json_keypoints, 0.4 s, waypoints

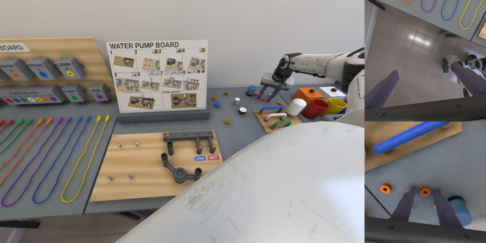R 369 -793 17, 14 -24 -96, 87 50 0, 44. L 330 430 270, 0 0 -100, 0 -100 0, 128. Base. Head -34 49. Camera 134 -44 513, 54 -37 -76, -56 -83 0
{"right": {"points": [352.5, -764.2, 132.4, 341.4, -808.9, 17.0, 397.1, -777.1, 17.2]}, "left": {"points": [330.0, 430.3, 390.1, 330.2, 356.3, 270.2, 330.1, 504.2, 270.1]}, "base": [0.0, 0.0, 0.000], "head": [-0.595, 0.856]}

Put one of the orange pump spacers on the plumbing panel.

{"right": {"points": [352.7, -764.2, 132.4, 360.7, -797.9, 17.0, 378.1, -788.0, 17.1]}, "left": {"points": [330.1, 430.3, 390.1, 330.2, 356.2, 270.1, 330.2, 504.2, 270.1]}}
